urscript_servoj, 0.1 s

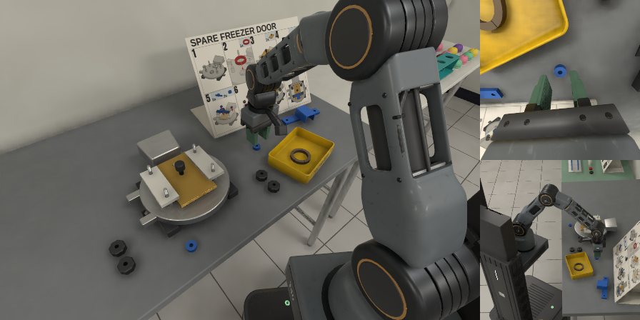R joints 73 32 98 0 49 -17, 199 -457 48, 0 0 -100, 83 55 0, 34. Torso joints 456. Base. Camera 311 108 529, -8 -70 -71, -100 9 2
servoj([1.2779, 0.5585, 1.7145, 0.0046, 0.8631, -0.2946])
rq_move(163)
set_torso([0.456])
set_base([0.000, 0.000, 0.0000])

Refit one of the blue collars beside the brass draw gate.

servoj([1.2750, 0.5802, 1.7269, -0.0027, 0.8228, -0.2783])
